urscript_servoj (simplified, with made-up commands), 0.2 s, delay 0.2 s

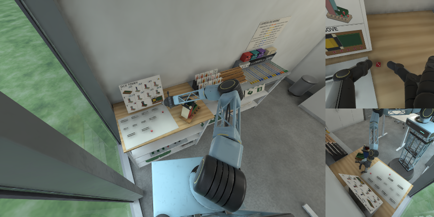R joints 34 90 52 96 36 -47 4, 867 51 56, 62 -2 -79, 4 -100 6, 40, tips 0 -33 176, 30 125 157, 0 31 178, -30 119 162. Torso joints 764. Camera 15 196 1088, 60 -6 -80, -10 -100 0
servoj([0.5849, 1.5668, 0.9075, 1.6675, 0.6227, -0.8128, 0.0656])
rq_move(188)
set_thumb([0.000, -0.033, 0.176])
set_index([0.030, 0.125, 0.157])
set_middle([0.000, 0.031, 0.178])
set_ring([-0.030, 0.119, 0.162])
set_torso([0.764])

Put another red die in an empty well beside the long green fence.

servoj([0.5845, 1.5735, 0.9057, 1.6649, 0.6130, -0.8144, 0.0701])
set_ring([-0.030, 0.124, 0.156])
